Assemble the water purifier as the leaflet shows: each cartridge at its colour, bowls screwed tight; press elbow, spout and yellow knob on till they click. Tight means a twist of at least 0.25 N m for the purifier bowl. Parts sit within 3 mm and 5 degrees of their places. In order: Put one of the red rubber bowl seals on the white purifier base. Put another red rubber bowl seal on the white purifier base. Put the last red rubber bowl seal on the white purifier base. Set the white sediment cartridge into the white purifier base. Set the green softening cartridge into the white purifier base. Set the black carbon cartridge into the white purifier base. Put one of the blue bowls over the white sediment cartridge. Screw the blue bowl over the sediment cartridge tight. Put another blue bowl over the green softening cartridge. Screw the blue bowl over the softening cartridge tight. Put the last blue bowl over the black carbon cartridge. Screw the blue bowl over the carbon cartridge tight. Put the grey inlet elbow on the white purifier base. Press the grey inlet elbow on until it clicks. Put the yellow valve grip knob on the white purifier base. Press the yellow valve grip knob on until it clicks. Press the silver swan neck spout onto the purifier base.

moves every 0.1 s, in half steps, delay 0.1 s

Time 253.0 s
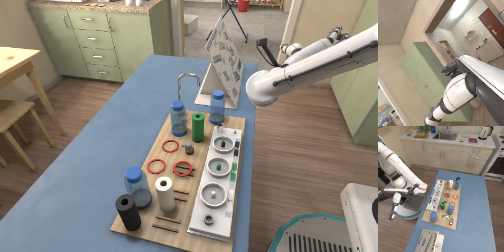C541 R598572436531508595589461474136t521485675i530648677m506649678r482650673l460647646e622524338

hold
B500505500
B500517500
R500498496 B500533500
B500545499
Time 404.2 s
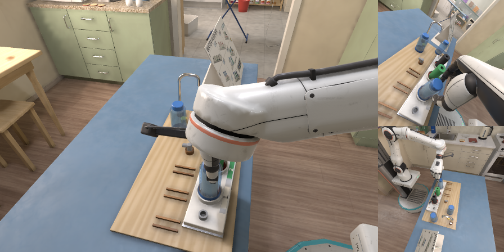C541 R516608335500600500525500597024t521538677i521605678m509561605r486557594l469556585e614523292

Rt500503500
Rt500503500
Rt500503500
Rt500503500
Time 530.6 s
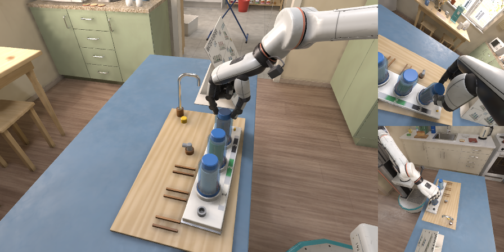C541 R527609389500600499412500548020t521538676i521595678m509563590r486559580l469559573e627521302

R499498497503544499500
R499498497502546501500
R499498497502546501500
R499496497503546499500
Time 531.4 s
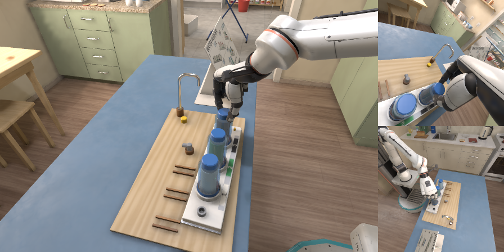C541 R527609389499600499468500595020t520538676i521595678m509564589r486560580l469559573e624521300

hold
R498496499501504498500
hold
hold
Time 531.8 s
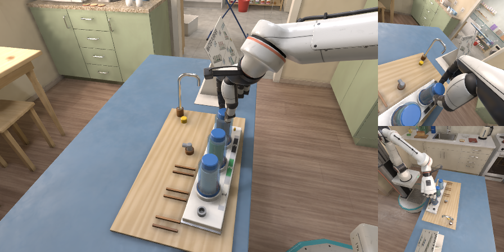C541 R527609389499600500483500599020t520538676i521595678m509564589r486560580l469559573e622521300

R500496500501510498500
R500496500501522498500
R498496499500528500500
R500496500500528500500
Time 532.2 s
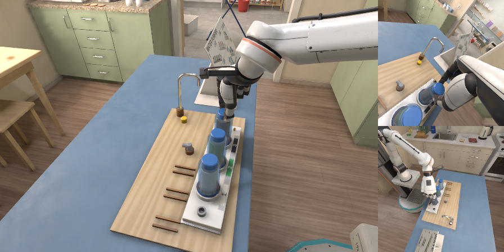C541 R527609389500600500494500600020t520538676i521595678m509564589r486560580l469559573e620522301

R500496500500528500500
R500496500500528500500
R500496500500528500500t506521494r499501499
R500496500500528500500
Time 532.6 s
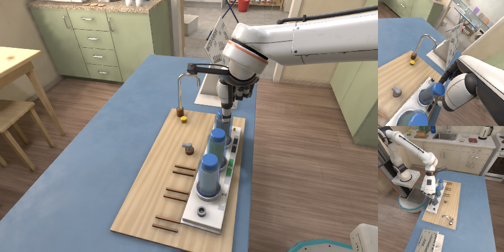C541 R527609389499600500515500599020t518538676i522595678m509564589r486560580l469559573e615524303

R500496500499528497500
R501496498499528497500
R501496498500528500500t509521495
R501496498500528500500
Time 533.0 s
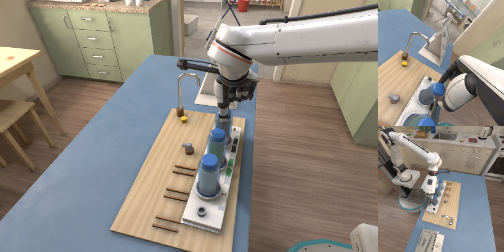C541 R527609389500600500534500594020t516538676i522595678m509564589r485561580l469559572e609526306

R503496499498530499500t512521495
R500496500498530499500
R500496500498522499500t514521495
R501496498500514500500
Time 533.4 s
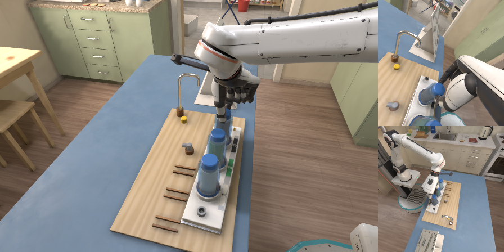C541 R527609389500600501552500585019t513539676i523594678m509564589r485561580l469559572e604529308

R503498499500498500500t517521495
R503498499500494500500
hold
hold
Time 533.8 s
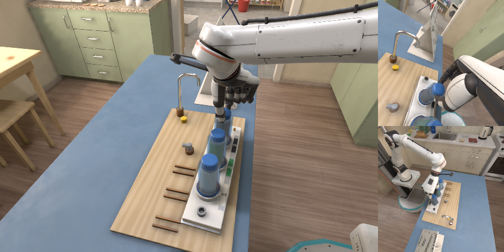C541 R527609389500600501551500586020t517538676i523594678m509564589r485561580l469559572e605528308

hold
Rt509514497i500488497
Rt502503499i500497499
Rt500499500i500501500
Rt500499500i500501500
Rt500498500i500502500
Ri500502500
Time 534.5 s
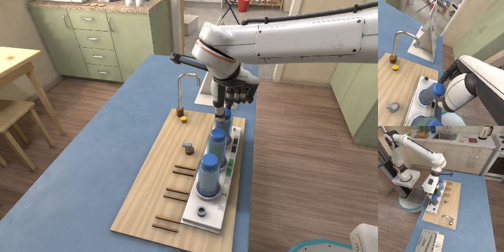C541 R527609389500600501552500586023t516536676i522597678m509564589r485561580l469559572e605528308

Rt502494500i500506500m500499504r500499502l500499502
Rt503495500m500498509r500498506l500499505
Rt503497501i499503500m500497510r500498505l500498504
Rt503499501m499500509r500498508l501498507
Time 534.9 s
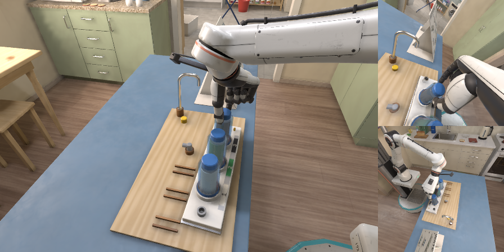C541 R527609389500600501552500585030t519530676i522602678m509561597r486559585l469558577e605528308

Rt502500500m499501507r500499507l501499504
Rm500500503r500499507l500501504
Rm500500503r500500503l501500502
Rr500500502l501500502
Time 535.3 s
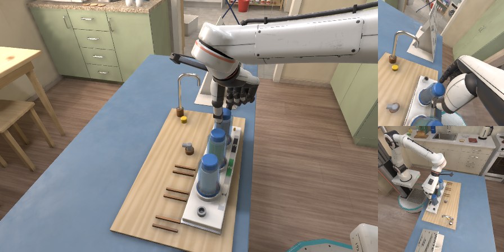C541 R527609389500600501552500585030t521530676i522603678m509561604r486557593l469557582e605528308

hold
R501494498i500499500l501499502
R499482497t501504500i500495499m500501499r500500499l501499501
R492472498500494500500t501500500i500499500m500501501r500499500l500499501
R472472493500478500500t501500500r500499500
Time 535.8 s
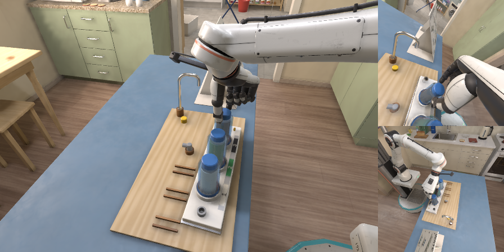C541 R526606388500600501551500586027t521532676i522600678m509562604r486557594l470556584e605528308

R451482488498456499500m500500501r500500501
R441496487498430496500r500501500
R441512490499414495500
R447528488499406490500
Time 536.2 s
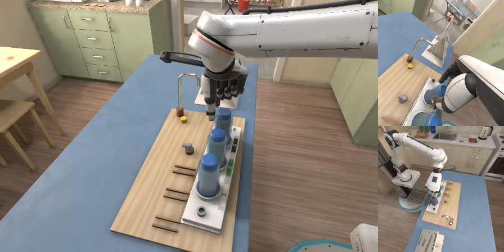C541 R515604386503600499514501599029t522531676i522602678m509562605r486557594l469555584e606527306

R451538488502406488500
R457544487505408487500
R461546487511408485500
R464548486516408484500
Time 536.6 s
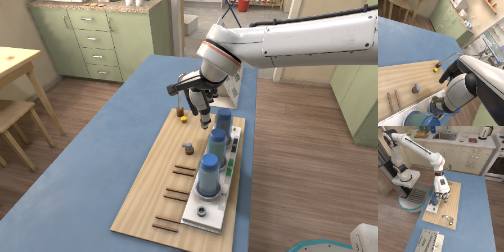C541 R505613384515599506446503584029t522531676i522602678m509562605r486557594l469555584e607527307

R469550485521412484500
R476554486523422488500
R484556488522436494500
R492550493514460499500
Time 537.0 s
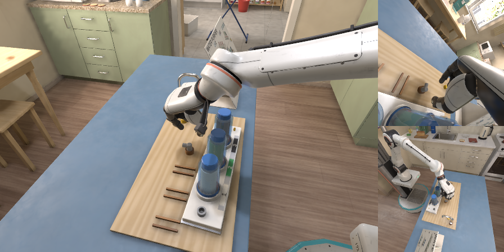C541 R498625383517593533407504536029t522531676i522602678m509562605r486557594l469555584e606527307

R498542496506480501500
R501530498
R502516501
Rt499500500
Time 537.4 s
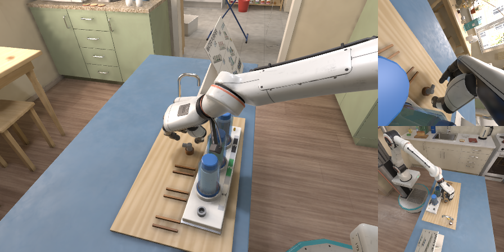C541 R497633382512591539403504523029t522531676i522602678m509562605r486557594l469555584e605528308

R503500499
hold
hold
R500514500
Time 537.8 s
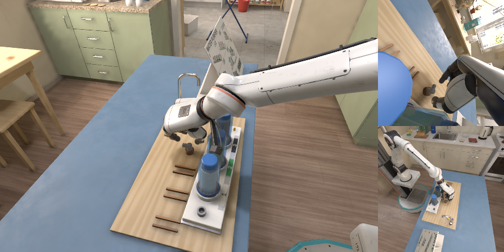C541 R497633383512591539403503523029t521531676i522602678m509562605r486557594l469555584e605528308

R502530501
R502534501
R502526501
R501514498
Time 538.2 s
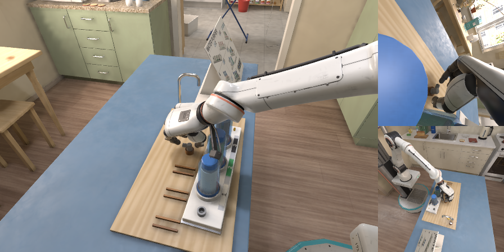C541 R497639383512591539403503523029t521531676i522602678m509562605r486557594l469555584e603530310

R503504499
hold
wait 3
Rt500504500i499494500
hold
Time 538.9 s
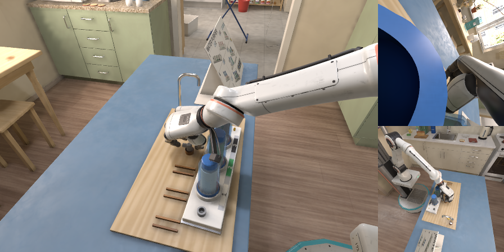C541 R497640383512591539403503523029t521531676i522602678m509562605r486557594l469555584e603530310

Rt500504500i500494499
Rt500503500i500493499
Rt500503500i500495500
Rt500503500
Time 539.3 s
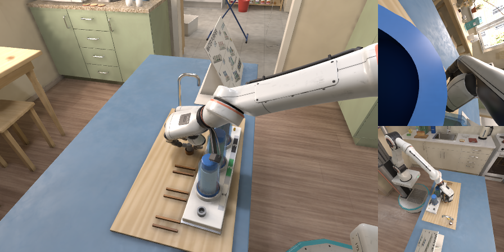C541 R497640383512591539403503523020t521537676i522593678m509562605r486557594l469555584e603530310

Rt500504500i500499500
Rt500504500i500501500
Rt500504500
Rt500501499i500496499
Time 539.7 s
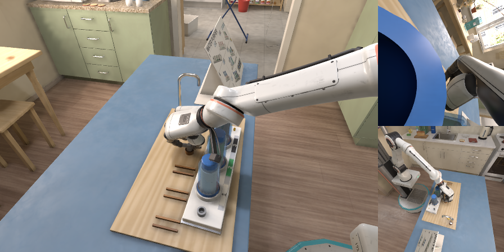C541 R497640383512591539403503523016t521541676i522593678m509562605r486557594l469555584e603530310

Rt501505499i501490498m500500497r500500497l501501498
Rt501511497i502485496m500499495r500500496l501501496
Rt501514497i502486496r500500496
Ri502486496m500500495r500500496l501501496
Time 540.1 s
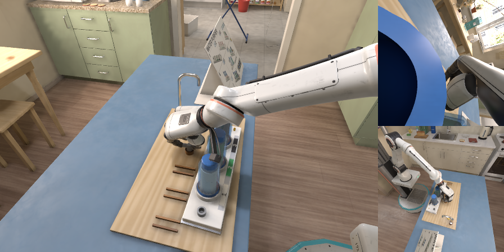C541 R497640383512591539403503523013t522541676i522590678m509561601r486557591l470556581e603530310

Rm500500495r500500496l501501497
Rm500500496r500501496l501501497
Rm500500496r500501496l500501497
Rm500500496r500501496l500501497
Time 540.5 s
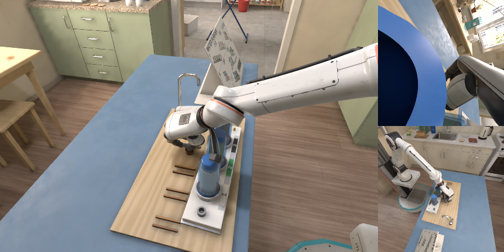C541 R497640383512591539403503523013t522541676i522590678m509562596r486558586l470558577e603530310

Rm500500496r500501496l500501497
Rm500501496r499501496l500501497
hold
Rm500502498r499502498
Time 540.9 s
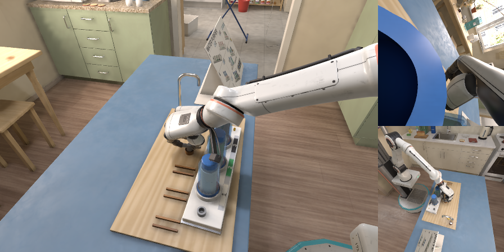C541 R497640383512591539403503523014t522541676i522590678m509562590r486559581l469559573e603530310

hold
hold
R503486499
R503472499
R503460499
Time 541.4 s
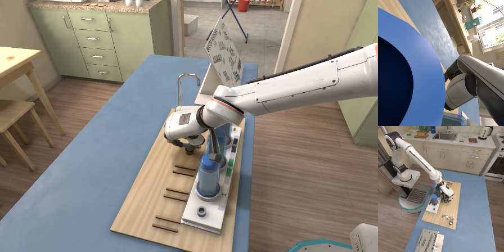C541 R497639383512591539403503523014t522541676i522590678m509564589r485560580l469559573e604529309

R503458499
R503446490
R505432475
R507420460
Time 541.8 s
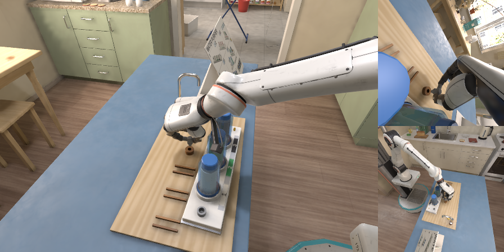C541 R497628381512591539403503523014t522541676i522590678m509564589r485560580l469559573e609526306

R509418448
R513424433
R515434426499502497500
R515440417499504497500
